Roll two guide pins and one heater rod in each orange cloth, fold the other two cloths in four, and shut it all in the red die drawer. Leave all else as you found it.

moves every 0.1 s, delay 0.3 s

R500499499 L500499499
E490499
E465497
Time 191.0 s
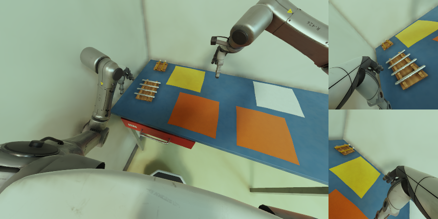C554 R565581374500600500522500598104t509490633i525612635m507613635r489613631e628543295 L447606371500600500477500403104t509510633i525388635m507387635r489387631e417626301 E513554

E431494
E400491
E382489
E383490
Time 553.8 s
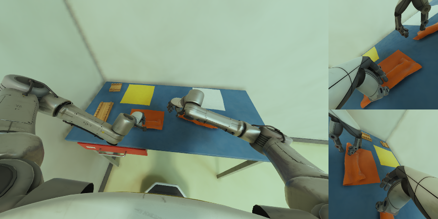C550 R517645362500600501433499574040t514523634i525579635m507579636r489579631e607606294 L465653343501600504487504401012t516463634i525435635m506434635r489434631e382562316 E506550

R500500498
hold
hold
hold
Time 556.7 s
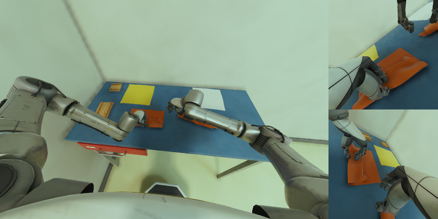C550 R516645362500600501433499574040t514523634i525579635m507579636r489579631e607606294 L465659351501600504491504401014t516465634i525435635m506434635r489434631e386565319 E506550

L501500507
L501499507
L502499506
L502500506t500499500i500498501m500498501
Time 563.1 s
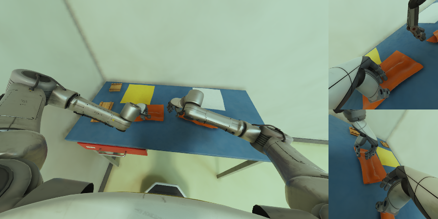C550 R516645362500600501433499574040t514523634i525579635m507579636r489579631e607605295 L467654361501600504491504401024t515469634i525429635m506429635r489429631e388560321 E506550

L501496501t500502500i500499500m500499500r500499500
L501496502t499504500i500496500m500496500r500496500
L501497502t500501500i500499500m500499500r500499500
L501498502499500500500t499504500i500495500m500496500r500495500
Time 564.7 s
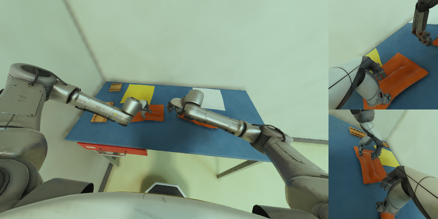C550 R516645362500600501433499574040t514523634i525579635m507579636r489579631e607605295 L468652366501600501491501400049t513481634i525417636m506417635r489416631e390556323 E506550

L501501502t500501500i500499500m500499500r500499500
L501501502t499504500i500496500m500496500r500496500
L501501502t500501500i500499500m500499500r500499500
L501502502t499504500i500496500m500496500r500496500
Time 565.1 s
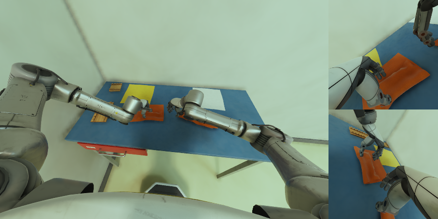C550 R516645362500600501433499574040t514523634i525579635m507579636r489579631e607605295 L468653368501600499490500400054t513484634i525414636m506414635r488413631e391556324 E506550

L501502501499500501500t500501500i500499500m500499500r500499500
L501502501t499505500i500496500m500496500r500496500
L501502500500500500500t499507500i500494500m500494500r500494500
L501503499t498510500i500490500m500490500r500490500
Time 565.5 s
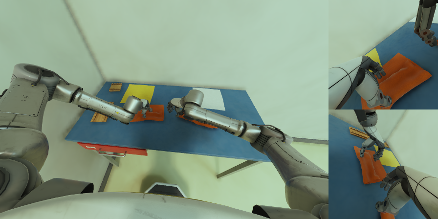C550 R516645362500600501433499574040t514523634i525579635m507579636r489579631e607605295 L468654369501600499491499400060t512487634i525411636m506411635r488410631e391557324 E506550

L500503499t498510499i500489500m500489500r500490500
L500505499i500493500m500493500r500493500
L501506499
L501507499m500499500
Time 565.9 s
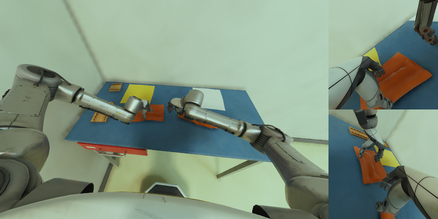C550 R516645362500600501433499574040t514523634i525579635m507579636r489579631e607605295 L468655369500600499491499400080t511497634i525401636m507401635r488400632e392558324 E506550

L500508499
L500509499
L500508499
hold
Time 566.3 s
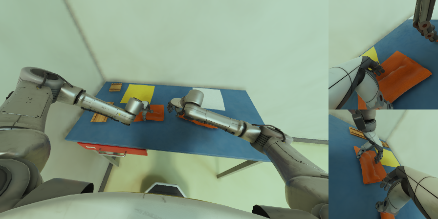C550 R516645362500600501433499574040t514523634i525579635m507579636r489579631e607605295 L469658369501600499491499400086t510500633i525398636m507398635r488397632e393560324 E506550

L500501499
hold
hold
L500499496t500499500i500501500m500502500r500501500e503498502
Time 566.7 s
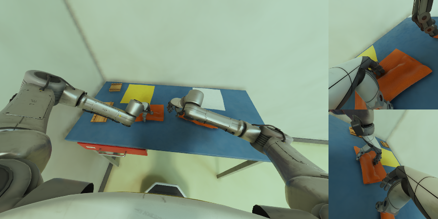C550 R516645362500600501433499574040t514523634i525579635m507579636r489579631e607605295 L468661369501600499491499400087t510500633i525398636m507397635r488397632e393563324 E506550

L500499494t500495501m500501500r500503500
L500499494t500490501i500503500m500502500
L500499494t501496500i500502500m500503500
L500499493t500501500i499500500m500501500r500503500
L500499493t500498500i500502500m500502500r500506500
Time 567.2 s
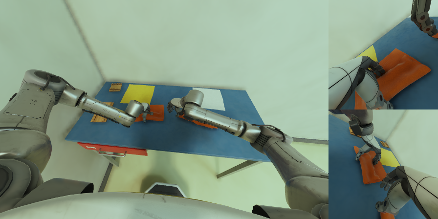C550 R516645362500600501433499574040t514523634i525579635m507579636r489579631e607605294 L468662368501600499491499400085t510499634i525398636m507398635r488398632e393563324 E506550

L500499493t500499500i500501500r500501500
L500499494t501497500i500504500m500505500r500502500
L499499494i500504500m500505500r500502500
L499499494t500497500i500504500m500505500r500504500
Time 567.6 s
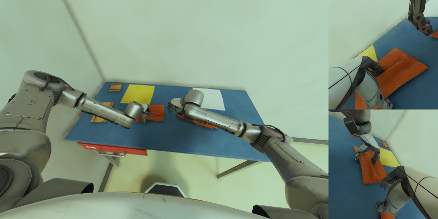C550 R516645362500600501433499574040t514523634i525579635m507579636r489579631e607605294 L468662366501600499491499400078t511494634i525401636m507400635r488403632e392563324 E506550

L500499493i500504500m500505500r500504500
L500499493t501496500i500504500m500505500r500504500
L500499494i500504500
L500500494t500498500i500501500m500501500r500504500
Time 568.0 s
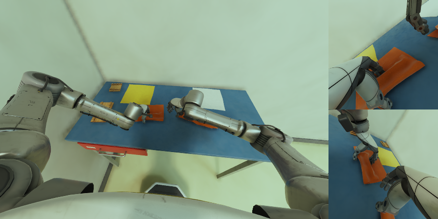C550 R516645362500600501433499574040t514523634i525579635m507579636r489579631e607605294 L468662364501600499491499400071t512492634i525404636m507405635r488405632e391564323 E506550

L500500493t500493500i500504500m500502500r500505500
L500499493t500498500i500502500m500503500r500502500
L499499494t500497500i500505500m500505500r500502500
L499499494i500501500m500501500r500503500
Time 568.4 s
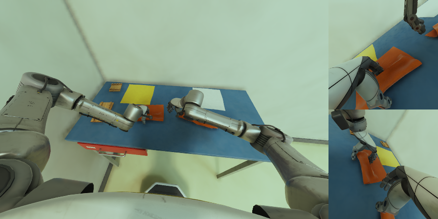C550 R516645362500600501433499574040t514523634i525579635m507579636r489579631e607605294 L468662361501600499491499400064t512488634i525408636m506408635r488410632e390564322 E506550

L500499493t500494500i500503500m500502500
L500499493t500498500m500503500e503499502
L500500493t500497500i500505500m500505500r500503500
L500500494t500498500i500505500m500505500r500504500
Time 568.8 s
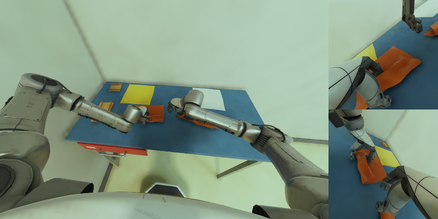C550 R516645362500600501433499574040t514523634i525579635m507579636r489579631e607605294 L467661360501600499491499400058t513485634i525411636m506411635r489413632e390565322 E506550

L500499494i500505500m500505500
L500499494i500501500m500501500r500504500
Lt500493499i500504499m500502499r500504500
Lt500501500i500501500m500501500r500501500
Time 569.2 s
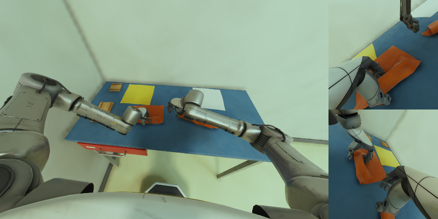C550 R516645362500600501433499574040t514523634i525579635m507579636r489579631e607605295 L467661357500600499491499400051t513482634i525415636m506415635r489416632e389564322 E506550

L501499498t500497500i500503500m500502500r500503500
Lt500503500i500501500r500498500
hold
L500499499m500501500
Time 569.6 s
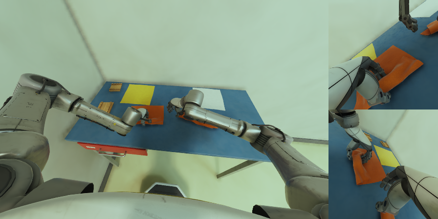C550 R516645362500600501433499574040t514523634i525579635m507579636r489579631e607605295 L467661356500600499491499400043t514477634i525418635m506417635r489420632e389565321 E506550

hold
hold
hold
Lt500499500i500501500m500502500r500502500
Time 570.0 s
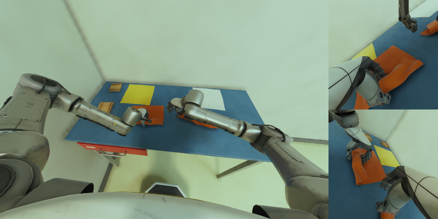C550 R516645362500600501433499574040t514523634i525579635m507579636r489579631e607605295 L467661356500600499491499400045t514480634i525419635m506418635r489418632e389565321 E506550

Lt500498500m500501500r500504500
Lt500493500i500503500m500502500r500505500
Lt501491499i500505499m500503499r500504500
Lt500492499r500503500
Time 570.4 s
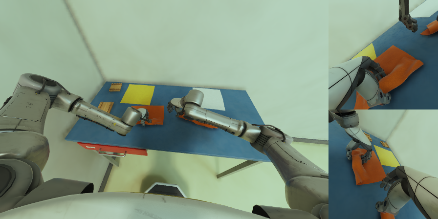C550 R516645362500600501433499574040t514523634i525579635m507579636r489579631e607605295 L467661356500600499491499400045t514480634i525419635m506419635r489419632e389565321 E506550

Lt500494499i500505500m500503500r500504500
Lt500496499m500503500
Lt500495499i499504500
Lt500496499m500503499r500503499
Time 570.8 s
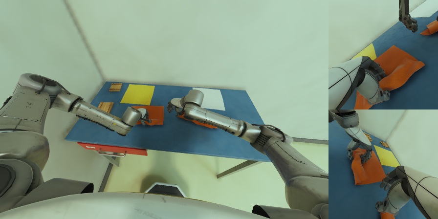C550 R516645362500600501433499574040t514523634i525579635m507579636r489579631e607605295 L467661356500600499491499400035t515472633i525422635m506421635r489423632e389564321 E506550

Lt500497500m500502500r500503499
Lt500499500i500502500
Lt500499500
Lt500499500r500502500
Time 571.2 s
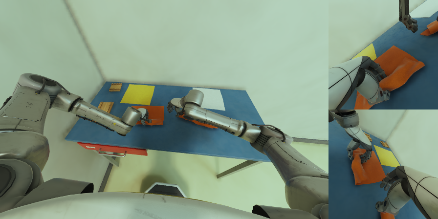C550 R516645362500600501433499574040t514523634i525579635m507579636r489579631e607605295 L467661356500600499491499400034t515473633i524423635m506423635r489426632e389564321 E506550

L500500496
L500500493r500502500
L500500491t500499500r500502500
L499500490
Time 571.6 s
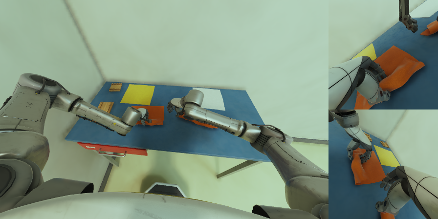C550 R516645362500600501433499574040t514523634i525579635m507579636r489579631e607605295 L467661355500600499491499400034t515474634i525423636m506423635r489427631e389565321 E506550

L499500490t500499500i500501500
L499500489
L499500487r500502500
L498500485e499501499
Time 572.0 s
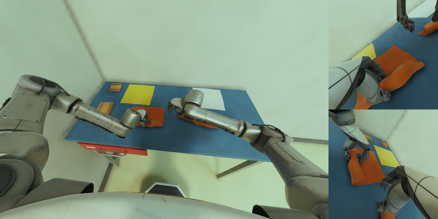C550 R516645362500600501433499574040t514523634i525579635m507579636r489579631e607605295 L467661352500600499491499400035t514474634i525423636m506423635r489427632e388565321 E506550

L498500484
L498500484
L498500483
L499500483
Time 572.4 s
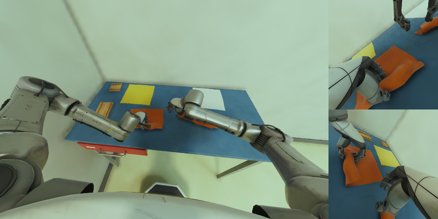C550 R516645362500600501433499574040t514523634i525579635m507579636r489579631e607605295 L467661347501600499490499400035t514474634i525423636m506424635r489428632e387566320 E506550

L499501484
L499500484
L499500486e499502499
L499500487e501501500
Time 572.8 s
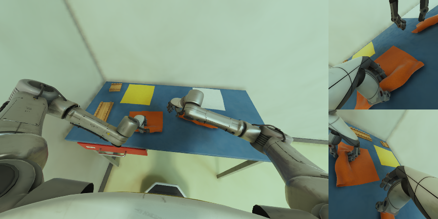C550 R516645362500600501433499574040t514523634i525579635m507579636r489579631e607605295 L466661341500600499491499400035t514474634i525423636m506424635r489428632e386568318 E506550

L499500488
L499500489
L500500490
L500500492
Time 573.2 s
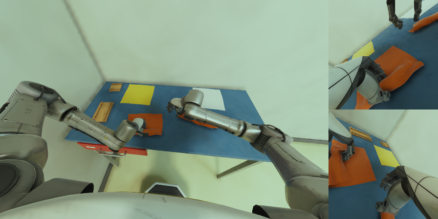C550 R516645362500600501433499574040t514523634i525579635m507579636r489579631e607605295 L465661336500600499491499400035t514474634i525423636m506424635r489428632e385569317 E506550

L500500495
hold
hold
Lt500499500
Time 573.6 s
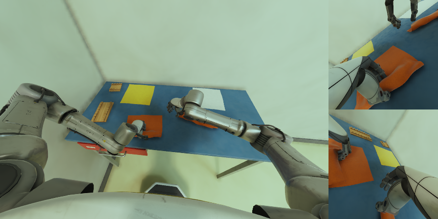C550 R516645362500600501433499574040t514523634i525579635m507579636r489579631e607605295 L465661332500600499491499400035t514474634i525423636m506424635r489428632e384571316 E506550

Lt499500500i500501500r500499500
Lt500502500i500498500m500498500r500495500
Lt499504500i500497500m500496500r500492500
hold
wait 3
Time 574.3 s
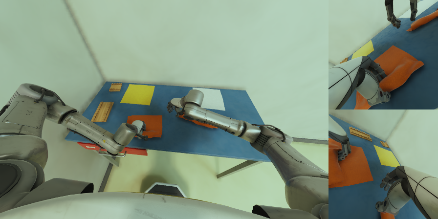C550 R516645362500600501433499574040t514523634i525579635m507579636r489579631e607605295 L465661332500600499491499400040t514477634i525421636m506421635r489422632e384571316 E506550

Lr500499499
Lt500503500i500497500m500497500r500497499
Lr500497500
Lm500498500
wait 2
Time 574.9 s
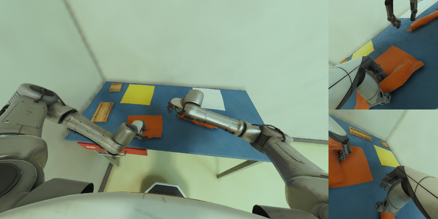C550 R516645362500600501433499574040t514523634i525579635m507579636r489579631e607605295 L465661332500600499491499400045t514480634i525419636m506418635r488418631e384571316 E506550

L500494498
L500489498i500499500m500499500r500499500
L501488499
L500489499
L500491499
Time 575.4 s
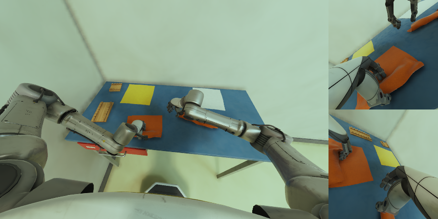C550 R516645362500600501433499574040t514523634i525579635m507579636r489579631e607605295 L465660332500600499491499400048t513481634i525417636m506417635r488417632e384570316 E506550

L500493499500501500500t500498500i500502500m500502500r500502500
L500494498501503500500t500496500m500501500
L500494498501504500500t501492499i500504499m500502499r500504500e498491501
L499494497501504500500t500498500i500503500m500502500
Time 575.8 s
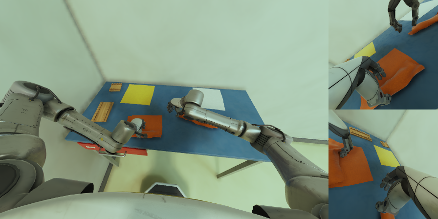C550 R516645362500600501433499574040t514523634i525579635m507579636r489579631e607605295 L465656332500600499490499400049t513481634i525417636m506416635r488416632e383568316 E506550

L499495497501504500500t500498500i500502500m500501500r500504500
L499496496501505500500t500496499i500504500m500502500
L499496496501505500500t500498500i500502500m500502500r500503500
L498497495501504500500i500503500m500505500r500502500
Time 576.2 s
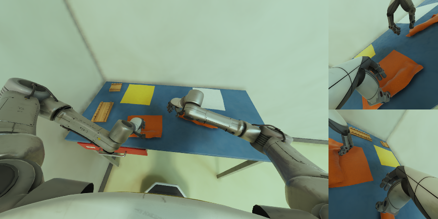C550 R516645362500600501433499574040t514523634i525579635m507579636r489579631e607605295 L464654331500600500485500401040t514476634i525420635m506419635r488420632e382565315 E506550

L498498496501504499500t500499501i500504500r500504500
L498499496501505499500m500504500
L498499496501505500500t500498500i500502500m501500500r500504500
L499499496500504500500t500493499i500504500m500502500
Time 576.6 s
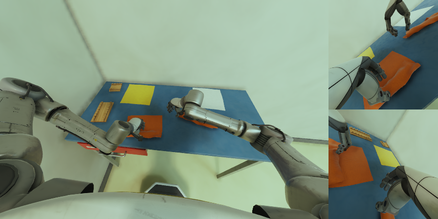C550 R516645362500600501433499574040t514523634i525579635m507579636r489579631e607605295 L464652330501600502478502402036t514474634i525423635m506422635r489423632e379564314 E506550

L499499496500504500500t500497500i500503500m500502500r500503500
L498500496501505500500t501497500i500503500m500505500
L498500495501505500500t500498500i500503500m500505500r500503500
L498500495500504500500m500504500r500503500
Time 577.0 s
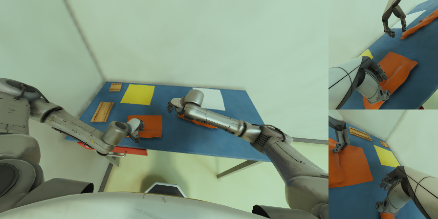C550 R516645362500600501433499574040t514523634i525579635m507579636r489579631e607605295 L463652329502600502472503404028t515470634i525428635m507425635r489427632e377563312 E506550

L499501495500504500500t500499500i500501500m499500500r500504500
L499502495501505500500t500494499i500503499m500501500
L499502495501505500500t500499500i500503500m500503500
Li500501500m500501500
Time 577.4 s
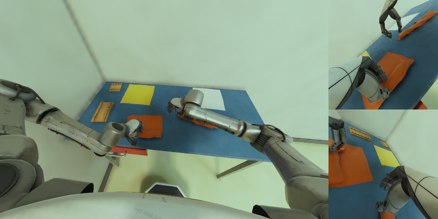C550 R516645362500600501433499574040t514523634i525579635m507579636r489579631e607605295 L462653327502600503465503406021t516468634i525431635m507430635r489431632e375562310 E506550

Lt500497499i500503499m500501499
L500499499t500499500i500501500m500502500
Lt500498500i500501500m500501500
L501499499499499500500t500498500i500501500m500501500
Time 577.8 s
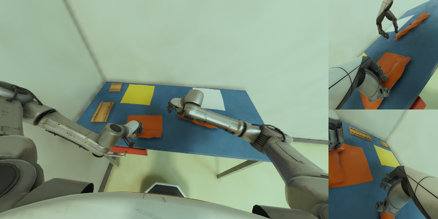C550 R516645362500600501433499574040t514523634i525579635m507579636r489579631e607605295 L461654326502600504460504408016t516465633i525435635m506431635r489433632e374562308 E506550

L503499503497497501500t500499500i500501500r500499500e508495509
L505499507494494502500t499502500i500498500m500499500r500498500
L506499510493492502500t499507501i500494501m500496501r500495500
L506499509493492502500t499504501i500496501m500498501r500498500
L506498508493492503500t499506500i500494500m500496500r500496500
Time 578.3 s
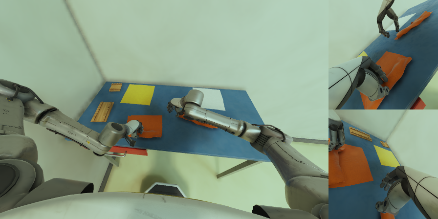C550 R516645362500600501433499574040t514523634i525579635m507579636r489579631e608605295 L462654327501600501463501407013t516463634i525436635m506433635r489433632e375561310 E506550

L505498507493492503500t500501500i500499500m500499500r500499500
L505499507493492502500t499504500i500496500m500496500r500496500
L506500508494493502500t500501500i500499500m500499500r500499500e514492513
L505502508494493502500t499504500i500495500m500496500r500496500e515492513
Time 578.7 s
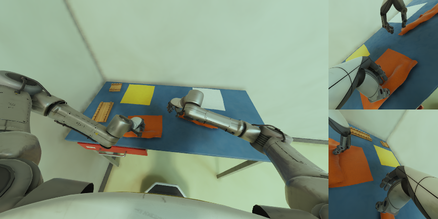C550 R516645362500600501433499574040t514523634i525579635m507579636r489579631e607605295 L464654331498599489475489404024t515469634i525429635m506429635r489429632e380558315 E506550

L505504506495494501500t500501500i500499500m500499500r500499500
L504504504496495501500t499504500i500496500m500496500r500496500
L502504502496496501500t499505500i500496500m500496500r500496500
L501504501t499504500
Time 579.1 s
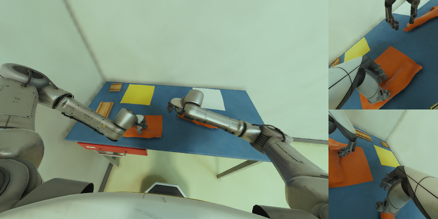C550 R516645362500600501433499574040t514523634i525579635m507579636r489579631e607605295 L466654334498598479486479403030t515472634i525426636m506426635r489426632e385555320 E506550

L500504500499499500500
L500504499
L501505499
L501505499499500500500
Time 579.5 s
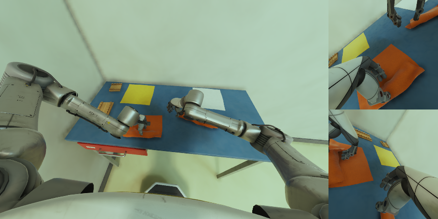C550 R516645362500600501433499574040t514523634i525579635m507579636r489579631e607605295 L466657335498597474490474404039t514477634i525422636m507422635r488421632e388555322 E506550

L501504499
hold
L500500499t500498500i500502500m500502500r500502500
L500500498t500495500m500501500r500505500
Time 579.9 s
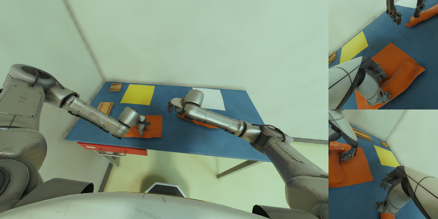C550 R516645362500600501433499574040t514523634i525579635m507579636r489579631e607605295 L467659335498596473491473404039t514477634i525422636m507422635r488421632e389557322 E506550

L500500497501500500500t501490498i500505499m500502499r500506500
L500500497502500500500t500498500i500503500m500502500r500502500
L500500497503500500500t500496499i500503499m500502500r500503500
L500500496503500500500t500489497i499507498m500504499r500503500
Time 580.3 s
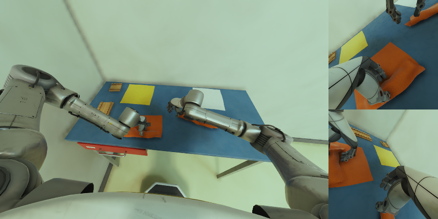C550 R516645362500600501433499574040t514523634i525579635m507579636r489579631e607605295 L466660335498596473491473404035t515474634i525423636m506423635r489424632e389557322 E506550

L500500496503500500500t502477493i499513497m500507498r500504500
Lt502476492i499513497m500508498
L501500498t501484495r500502500
Lt499496499i500505499r500504500
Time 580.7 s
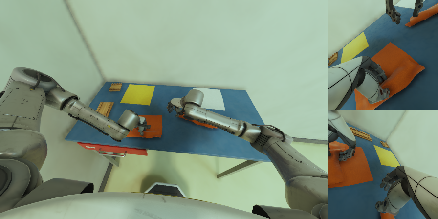C550 R516645362500600501433499574040t514523634i525579635m507579636r489579631e607605295 L466660334498597477491477403021t516465632i524430634m506426634r489428632e388559322 E506550

Lt498502502i500503500m500501501r500504500
Lt498505502i500501500m500500501r500504500
Lt498507503i500500501r500503500
Lt498507503m500500501r500503500
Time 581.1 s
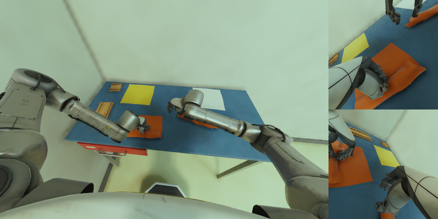C550 R516645362500600501433499574040t514523634i525579635m507579636r489579631e607605295 L466660334498598478491478403001t519451629i524435633m506433633r489432632e388560321 E506550

Lt498506503i500499501
Lt499505502
Lr500501500
Lr500502500
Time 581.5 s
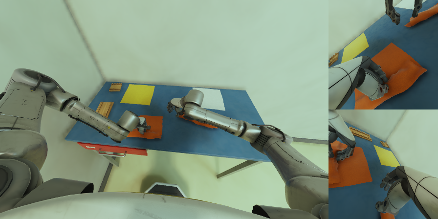C550 R516645362500600501433499574040t514523634i525579635m507579636r489579631e607605295 L466660334498598478491478403008t517458632i524435635m506433634r489436632e388560321 E506550

hold
hold
L500498499t499503501i500498501m500499501r500498500
L500496500t499507501i501495501m500496501r500493500
L501493499502501500500t498510501i501493501m500494501r500489500
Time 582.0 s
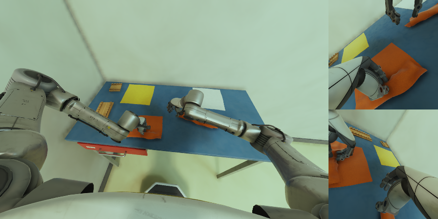C550 R516645362500600501433499574040t514523634i525579635m507579636r489579631e607605295 L466660334498598478491478403011t517461633i524435635m506433635r489438632e388560321 E506550

L501490498503503499500t500503500i501500500m500501500r500496500e499493500
L499487496505505499500t500503500i500499500m500499500r500496500
L497485494507507499500t500499500i500501500m500502500r500500499
L496490491508508499500
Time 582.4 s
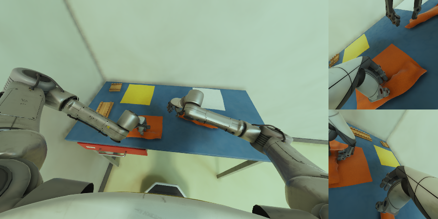C550 R516645362500600501433499574040t514523634i525579635m507579636r489579631e607605295 L467657334499598480489480403024t515469634i525429636m506429636r489430632e387558321 E506550

L495496488507509498500t500499500i500502500m500502500r500502500
L493500486507510498500t500496499i499503499
L492502484507510498500t500499500i500502500r500500501
L493503485507510497500t500499500i500502500r500502500
